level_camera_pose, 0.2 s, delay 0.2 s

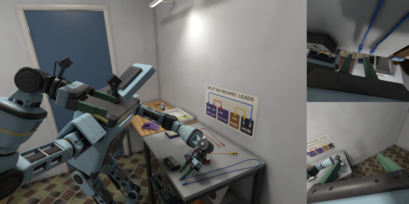R -147 147 460, 91 42 2, 3 -1 -100, 110. L 116 693 775, -69 71 -17, 25 1 -97, 34. Base. Camera 738, -2 31 95, 100 7 0
R463537365591542502503499400110 L529673444431571483525501403034 B500500500

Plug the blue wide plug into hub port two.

L530678444432571482526501403017
